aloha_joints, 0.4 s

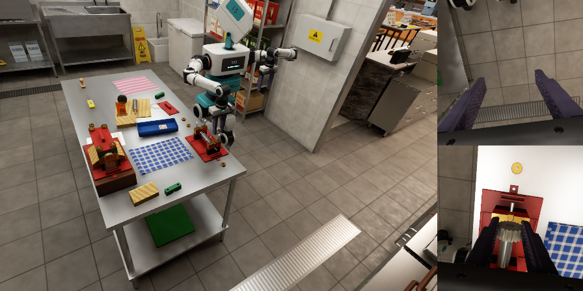R joints 98 41 -89 50 -89 99 10, 592 -399 192, 0 0 -100, 0 -100 0, 37. L joints 107 36 -81 112 111 -102 79, 373 125 265, -1 0 -100, -1 100 0, 80. Torso joints 399. Base. Camera 1492 -1073 1005, -61 47 -63, 54 84 10
[1.874, 0.632, -1.413, 1.951, 1.935, -1.783, 1.387, 0.63, 1.709, 0.712, -1.556, 0.877, -1.556, 1.720, 0.166, 0.29, 0.399, 0.000, 0.000, 0.000]

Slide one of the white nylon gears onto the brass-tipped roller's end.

[1.875, 0.633, -1.412, 1.956, 1.936, -1.783, 1.391, 0.63, 1.710, 0.719, -1.555, 0.889, -1.556, 1.719, 0.171, 0.21, 0.399, 0.027, 0.000, -0.001]
